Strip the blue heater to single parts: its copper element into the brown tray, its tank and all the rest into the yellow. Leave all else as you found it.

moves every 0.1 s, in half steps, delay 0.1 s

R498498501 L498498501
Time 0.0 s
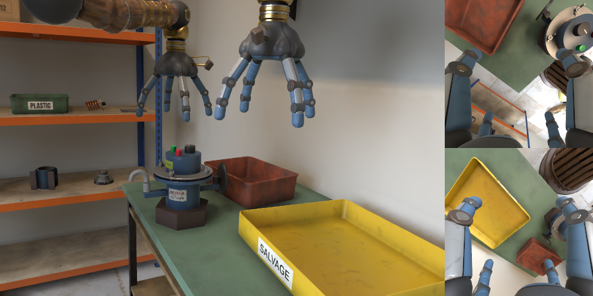C513 R527521436500600500460500592196t500390679i609500679m500609679r391500679e488456339 L467533520500600500540500408195t500610679i610500679m500390679r390500679e419468427

B503498504
B511492514
B522484527
L504504501 B531478538
B536476544
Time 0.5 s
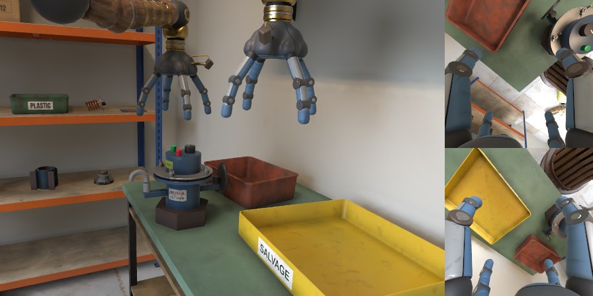C513 R534521446500600500453500588196t500390679i609500679m500609679r391500679e503456347 L467533526500600500547500412195t500610679i610500679m500390679r390500679e428468430

B537475545
B533477541
B526482533
B516489521
hold
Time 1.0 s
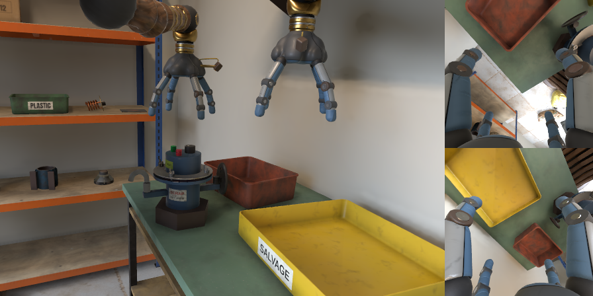C513 R547522466499600500442500581196t500390679i609500679m500609679r391500679e529456363 L471534536499600500558500419195t500610679i610500679m500390679r390500679e442468435

hold
hold
hold
hold
hold
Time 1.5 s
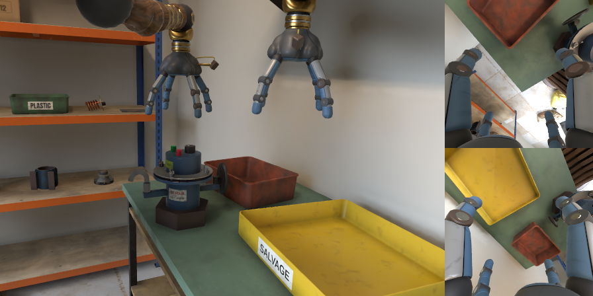C513 R546521466500600500442500581196t500390679i609500679m500609679r391500679e529456364 L469533536500600500558500419195t500610679i610500679m500390679r390500679e442468435

hold
hold
hold
hold
hold
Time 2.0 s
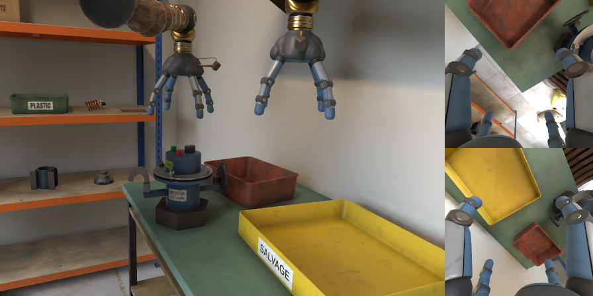C513 R546521466500600500442500581196t500390679i609500679m500609679r391500679e529456364 L469533536500600500558500419195t500610679i610500679m500390679r390500679e442468435

hold
R499498502e505504506 L499498502e507504506
Re507508506 Le509510505
Re507512504 Le509514505
Re507514504 Le509516505
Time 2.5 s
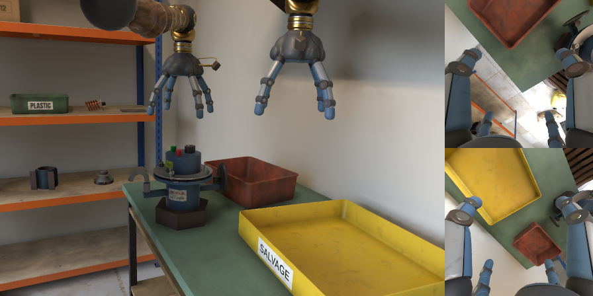C513 R547521466500600500442500581196t500390679i609500679m500609679r391500679e530458364 L470533536500600500559500419195t500610679i610500679m500390679r390500679e443470435

Re509516505 Le511520505
R496496499e510518507 Le511522505
Re510520507 Le513524506
Re510522507 Le515526506
Re512524508 Le515528506
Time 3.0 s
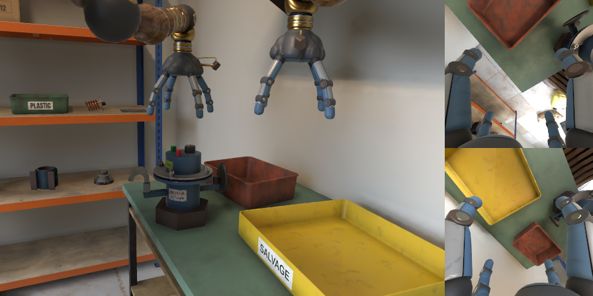C513 R547521466500600500442500581196t500390679i609500679m500609679r391500679e532464364 L470533536500600500558500419195t500610679i610500679m500390679r390500679e446477435

Re512524508 Le517528507
Re512524510 Le516528509
Re512524510 Le516528509
Re512522510 Le516528509
Re512522510 Le516528509
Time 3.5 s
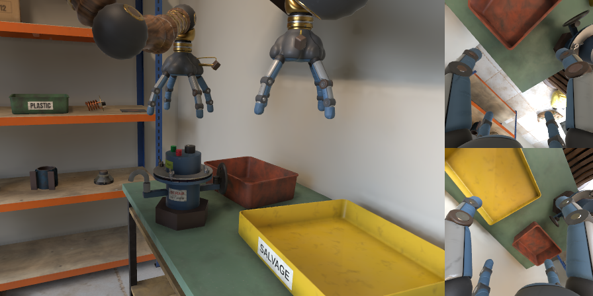C513 R547521466500600500442500581196t500390679i609500679m500609679r391500679e535471365 L470533536500600500558500419195t500610679i610500679m500390679r390500679e449485436

Re512522510 Le516526509
Re512522510 Le516526509
Re512522510 Le516526511
R496500501e512522510 Le516526511
Re510518509 Le514520508
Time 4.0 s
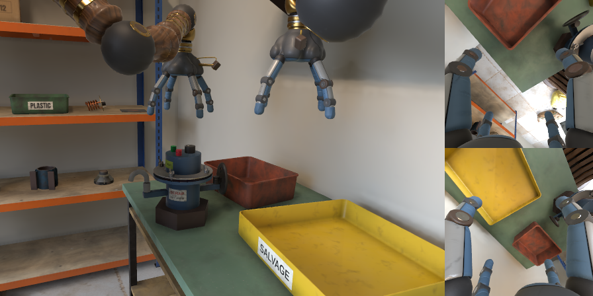C513 R547521466500600500442500581196t500390679i609500679m500609679r391500679e538477366 L470533536500600500558500419195t500610679i610500679m500390679r390500679e453492437

Re508514509 L498500499e512516508
Re506510508 Le510512507
Re504510507 Le508510507
hold
L496502501
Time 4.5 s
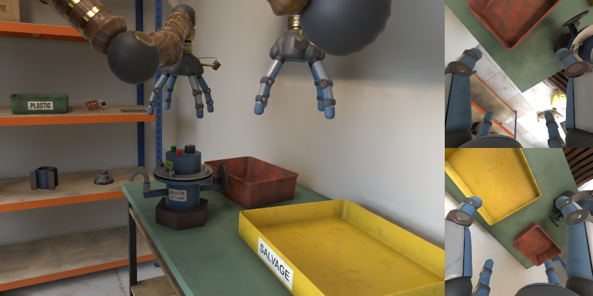C513 R546521466500600500442500581196t500390679i609500679m500609679r391500679e539480367 L470533536500600500558500419195t500610679i610500679m500390679r390500679e455496438

hold
hold
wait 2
L498498501
L498496506
L499496510502500499500
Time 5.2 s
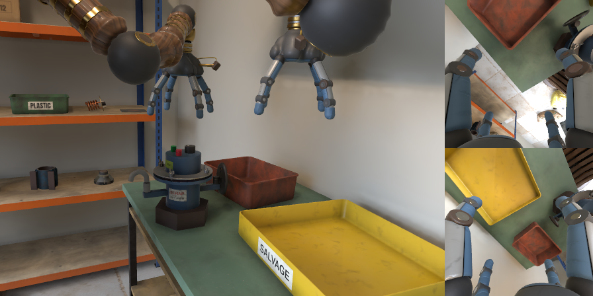C513 R547521466500600500442500581196t500390679i609500679m500609679r391500679e539480367 L470533536500600500558500419195t500610679i610500679m500390679r390500679e455496439

L501496513504500499500e499510512
L501494517504502499500e499512516
L502492521505502497500e499510518
L504490524507500496500e498508520
L505488526509502498500e496510520
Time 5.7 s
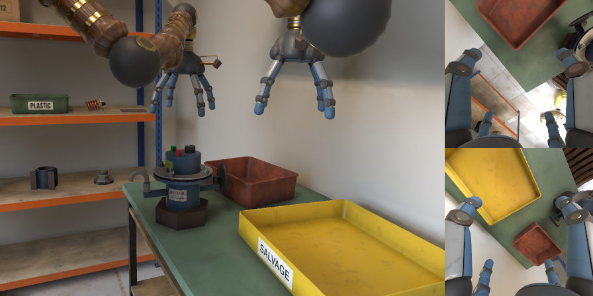C513 R547521466500600500442500581196t500390679i609500679m500609679r391500679e539481367 L471531542501600505558503419195t500610679i610500679m500390679r390500679e454498442

L506486531509502498500e495510524
L507486533509502496500e494512527
L506486535509502496500e492516529
L506486537511504497500e491516531
L507486540513504498500e489516530
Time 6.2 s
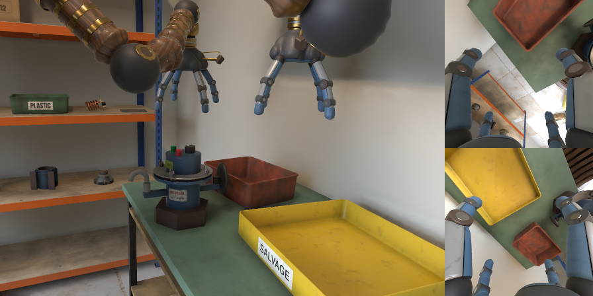C513 R547521466500600500442500581196t500390679i609500679m500609679r391500679e539481367 L474527551503599514556510418195t500610679i610500679m500390679r390500679e452502449

L509484540513504498500e489518532
L510484538513504498500e486520535
L509484540513506498500e483522537
L509486540513506498500e481522538
L510488538513506498500e479522538
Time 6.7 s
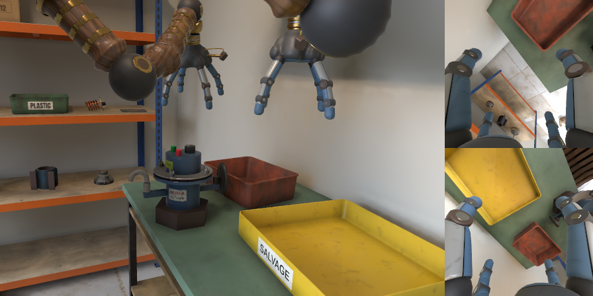C513 R547521466500600500442500581196t500390679i609500679m500609679r391500679e539481367 L478523562505597525552519417195t500610679i610500679m500390679r390500679e448508459

L510490536513508498500e475524536
L511494534513510498500e472524538
L511498532513510499500e471524537
L513502529512510501500e469526537
L512506524510510501500e465526536
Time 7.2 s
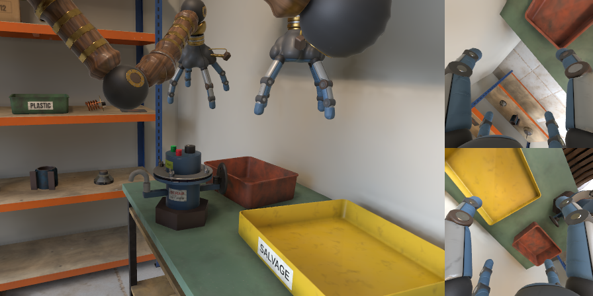C513 R546521466500600500442500581196t500390679i609500679m500609679r391500679e539481367 L482522572506593536545529416195t500610679i610500679m500390679r390500679e440514468

L510512522510510501500e461526535
L510520517510512503500e457526533
L509528511508514502500e456528531
L508532507506514502500e454526528
L508538502504512501500e452524528
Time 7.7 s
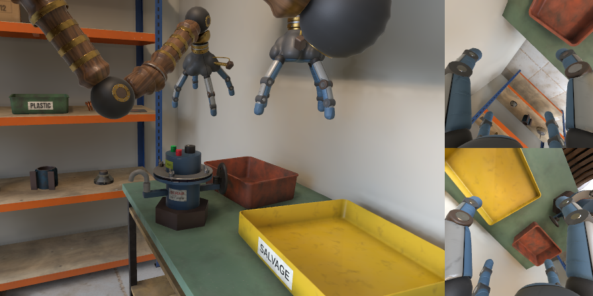C513 R546521466500600500442500581196t500390679i609500679m500609679r391500679e539481367 L486528576507591542535537414195t500610679i610500679m500390679r390500679e428522477

L506542500500512500500e453522526
L503542497498512499500e457520525
L503538497497510497500e462516524
L502530499496506493500e466512524
L502522501493504490500e471508523
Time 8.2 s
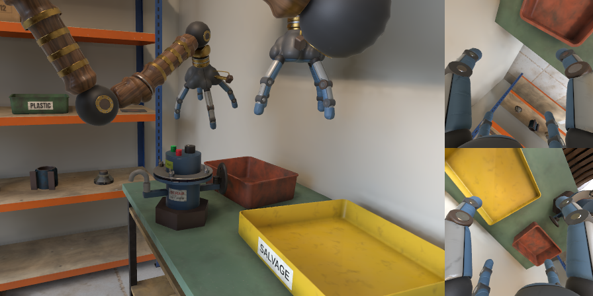C513 R546521466500600500442500581196t500390679i609500679m500609679r391500679e539481367 L488539576511591540527536411195t500610679i610500679m500390679r390500679e417527483

L503512503491504487500e476504524
L505502506492502485500e480502527
L504494509490500483500e482502528
L501488511489500480500e483500529
L501482513490500478500e485498529
